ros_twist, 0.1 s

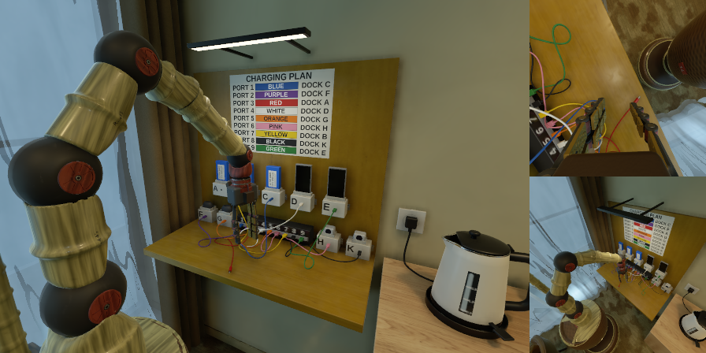R 518 -47 125, -2 -7 -100, -91 42 -1, 50. Base. Camera -181 -457 552, 87 42 -26, 43 -90 0

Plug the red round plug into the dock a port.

twist: {linear: {x: -0.064, y: 0.077, z: -0.077}, angular: {x: -0.03, y: -0.02, z: -1.16}}
gripper: {position: 0.050}
cmd_vel: {linear: {x: 0.000, y: 0.000}, angular: {z: 0.00}}
